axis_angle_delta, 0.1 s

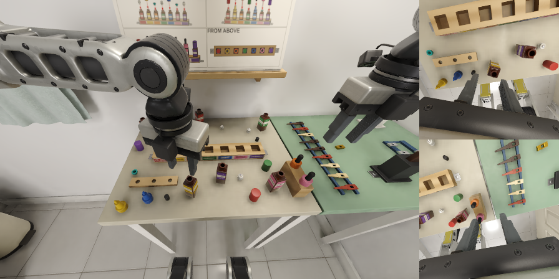R 342 -292 181, 0 1 -100, 0 -100 -1, 42. L 304 60 127, 0 1 -100, -34 -94 -1, 42. Base. Head 0 45. Camera 121 0 394, 71 0 -71, 0 -100 0

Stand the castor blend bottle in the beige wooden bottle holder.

right position: 0.7 -2.5 -0.8; rotation: -0.91 -0.41 0.02 0.4
left position: -0.4 -1.0 -2.6; rotation: -0.14 0.00 -0.99 3.5
base: 0.0 0.0 0.0
